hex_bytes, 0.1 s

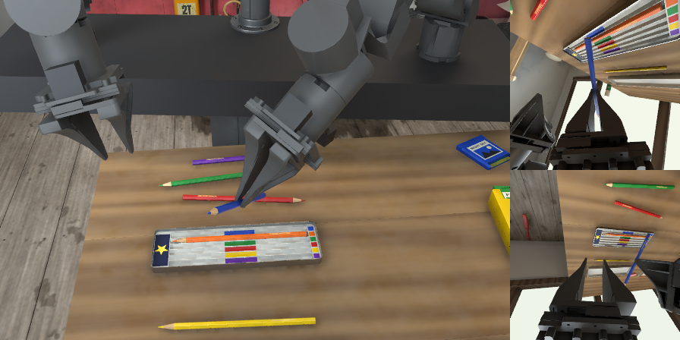R -159 353 478, 23 94 -26, 97 -20 16, 28. L -11 399 442, -64 60 -48, 74 35 -57, 6. Camera 498, 0 63 78, 100 0 0

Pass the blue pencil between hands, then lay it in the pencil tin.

83B74D7D78AF8D685AA088478047D583F8E892AFC1
